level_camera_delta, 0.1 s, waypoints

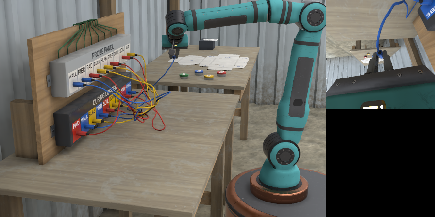R 45 394 2062, -3 73 68, -100 1 -5, 15. Camera 637, 0 30 95, 100 1 0

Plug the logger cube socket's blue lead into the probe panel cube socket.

R447485437501448501492
